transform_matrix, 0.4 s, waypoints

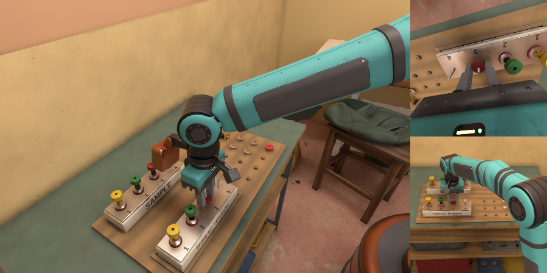R 785 150 797, 0 0 -100, 28 96 0, 29. Camera 646 530 1279, 27 -76 -59, -95 -30 -4
matrix: -0.960 0.280 0.002 0.785 0.280 0.960 0.000 0.150 -0.002 0.001 -1.000 0.797; gripper: 0.029

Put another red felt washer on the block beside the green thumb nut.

matrix: -0.960 0.280 0.004 0.785 0.280 0.960 0.001 0.150 -0.003 0.002 -1.000 0.784; gripper: 0.001
